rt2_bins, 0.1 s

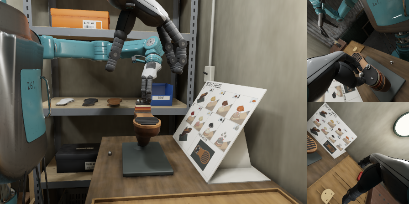R 388 -310 318, 0 0 -100, 100 0 0, 96, tips 15 -12 123, 21 106 124, 4 106 125. L 485 99 203, 0 -1 -100, 30 95 0, 20, tips 15 -29 124, 24 -64 125, 6 -64 125. Base. Camera 308 -702 314, 24 96 -15, 97 -24 2

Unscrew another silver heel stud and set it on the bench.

0 128 128 128 128 128 128 0 128 128 128 128 128 128 128 128 128 128 128 128 128 128 91 205 128 127 128 128 129 127 128 128 128 128 128 128
